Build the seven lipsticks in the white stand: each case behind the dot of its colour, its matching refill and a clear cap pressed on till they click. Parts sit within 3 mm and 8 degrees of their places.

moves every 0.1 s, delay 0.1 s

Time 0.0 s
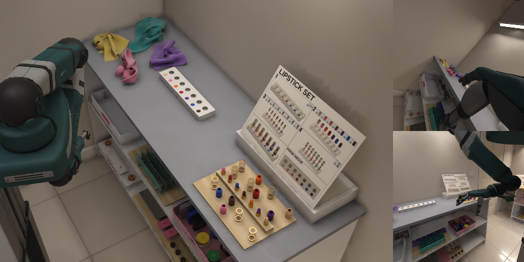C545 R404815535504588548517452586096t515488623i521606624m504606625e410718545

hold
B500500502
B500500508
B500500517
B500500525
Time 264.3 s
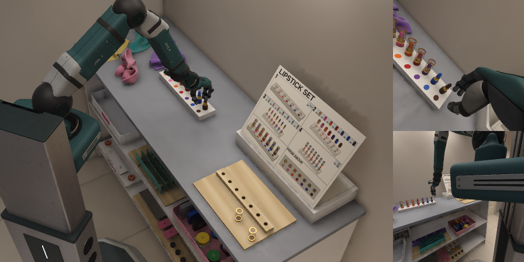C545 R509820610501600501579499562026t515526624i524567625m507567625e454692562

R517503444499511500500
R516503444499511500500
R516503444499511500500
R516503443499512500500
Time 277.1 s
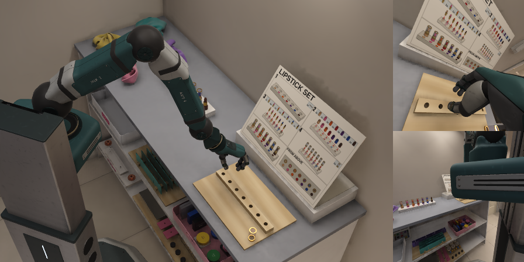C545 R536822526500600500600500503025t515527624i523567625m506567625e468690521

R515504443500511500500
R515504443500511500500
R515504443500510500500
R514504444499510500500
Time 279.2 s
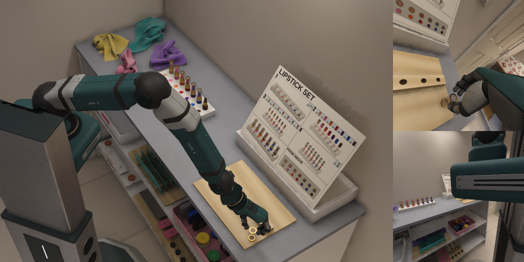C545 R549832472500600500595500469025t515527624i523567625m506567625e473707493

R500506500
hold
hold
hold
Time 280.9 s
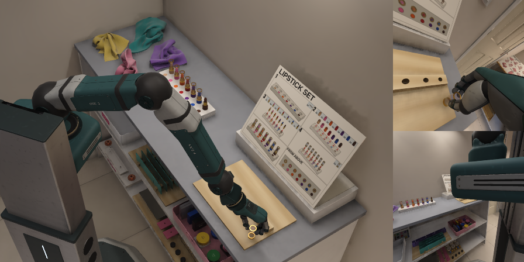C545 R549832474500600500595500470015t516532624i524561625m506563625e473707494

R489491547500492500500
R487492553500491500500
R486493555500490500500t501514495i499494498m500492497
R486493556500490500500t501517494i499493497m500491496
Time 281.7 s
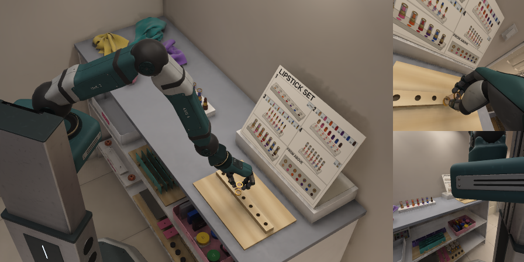C545 R539826514501600500600499495014t516533624i524561625m506563625e471694514

R486493557500488500500
R486493556501489500500
R486492556501489500500
R486493557500488500500
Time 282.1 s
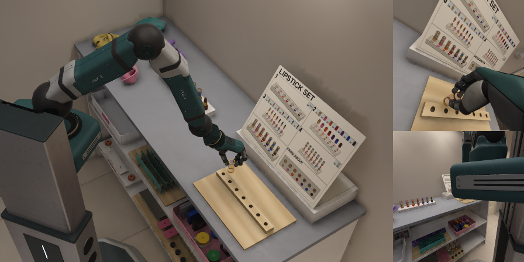C545 R534822537501600500599499512014t516533624i524561625m505562625e468691525

R486493557500488500500
R486493556500489501500
R485493556501489500500
R485492557501489500500
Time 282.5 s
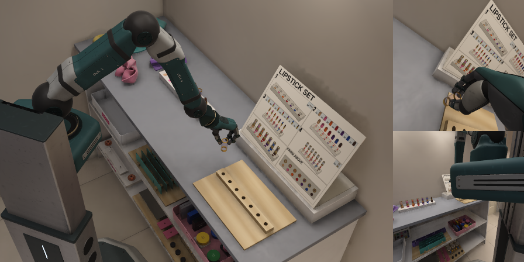C545 R529820559501600500596499529014t516533624i524561625m505562625e464688537

R485492557500488500500
R486493556500488500500
R486493556501489500500
R485493556501490500500
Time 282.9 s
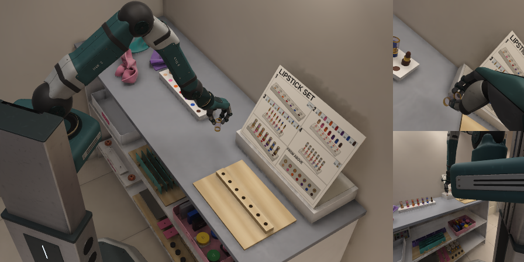C545 R523816582501600500590499544014t516533624i524561625m505562625e459688547

R485492556501490500500
R484492556500489500500
R484493556500490500500
R486495551501491500500
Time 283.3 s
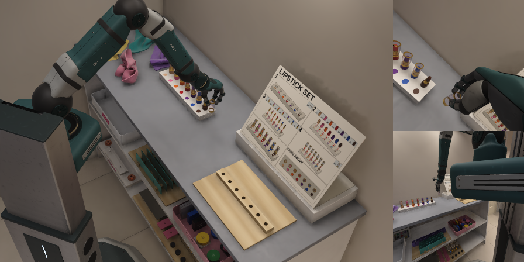C545 R518813605501600500582499558014t516533624i524561625m505562625e455689557

R488496542501493500500t500518494
R492499529501495500500
R496505514
R498507505
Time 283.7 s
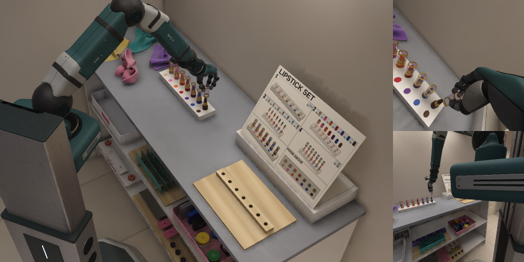C545 R514812622501600501575499566014t515533624i524561625m505562625e452691564

R499504501
hold
hold
hold
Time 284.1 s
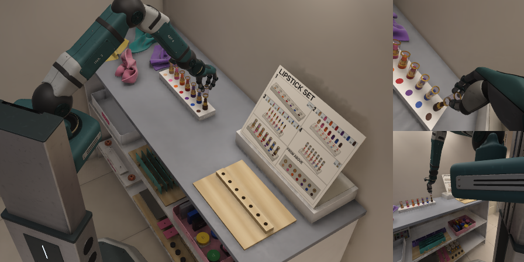C545 R513814624501600501575498566014t515533624i524561625m505562625e452693565

R500505499500499500500
R499509499500499499500
R499513499
R500515500
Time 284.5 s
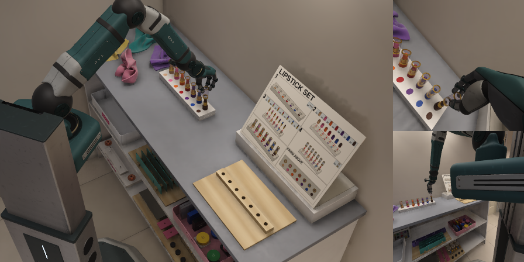C545 R513816623502600501575498567014t515533624i524561625m505562625e453694565

R500515500
R500513500
R500511500i498491498m501489496
R500511500
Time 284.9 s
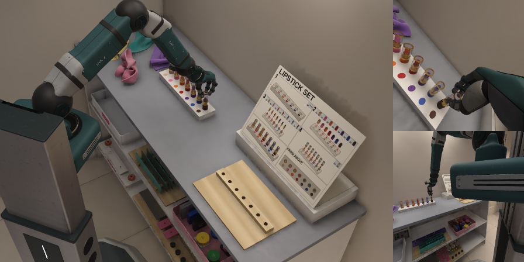C545 R513821623502600501575498567014t515533624i524561625m505562625e454698567

R500510500
R500509500
R500508499t500513496i498495498m499492497
R500509499t501515495i498494497m499491496
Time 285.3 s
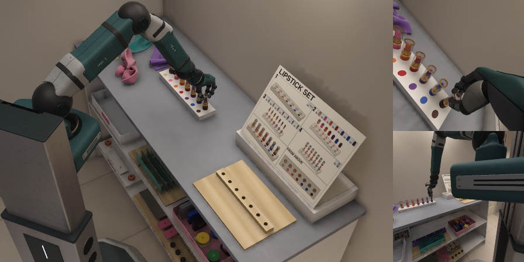C545 R513825624502600501575498567014t515532624i524560625m507563625e455701568

R500507500t501514496i499495498
R499508500t502516495i499494498
Rt502518494i499493498m499490496
R499507499t502520493
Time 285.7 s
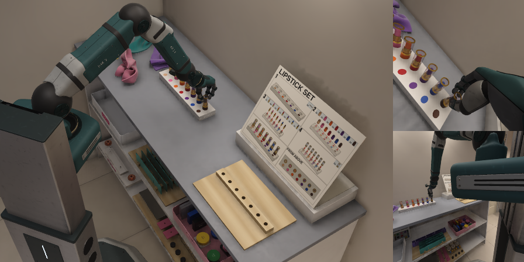C545 R513827624503600502575497567015t515532624i524560625m507562625e456702568

hold
Rt502519494m500489496
R499506499t501514496i499494498m500492497
R499503499t500505499i499498499m500497499
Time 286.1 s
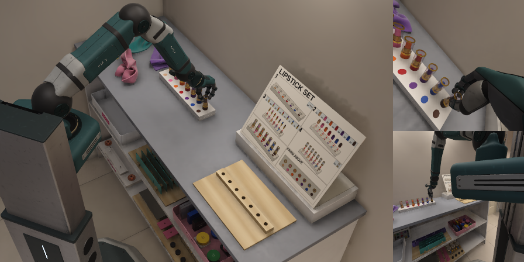C545 R513827624503600502575497567014t515532624i524560625m506562625e456702568

R499501499t500499500i500501500m500501500
R499500499t500497500i500503500m500503500
R500498499t500496500i500505500m500505500
R500493500t500483500i501517500m500517500
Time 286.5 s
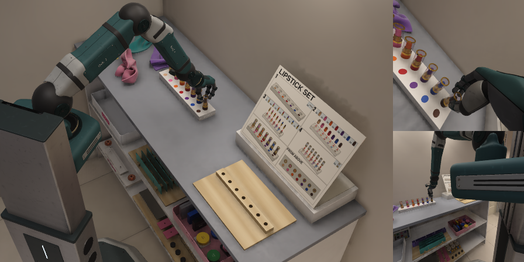C545 R513827623502600501575498567019t515529624i524563625m506565625e456702568

R500487500t500482500i500519500m500518500
R496482496i500514500m500512500
R491479489
R484477480499501501500
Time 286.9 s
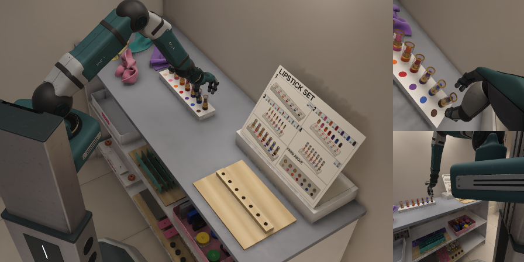C545 R512821622502600501575498567055t514512624i524582625m506582625e454698567

R478477473t501500500
R474478469499502501500
R473478467
R473478468499502501500
